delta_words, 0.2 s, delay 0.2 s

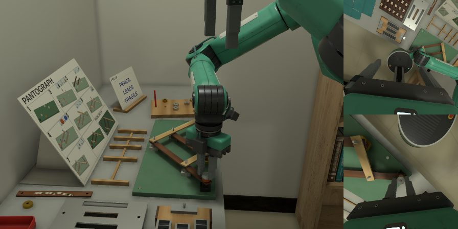R 90 512 789, -1 100 0, 76 0 -66, 23. L 90 124 659, 0 100 0, -21 0 98, 110. Base. Camera 1361, 0 40 92, 100 0 0

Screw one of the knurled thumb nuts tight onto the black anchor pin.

R right 1 down 1 away 1 cw 44 close 8 L right 0 B500500500
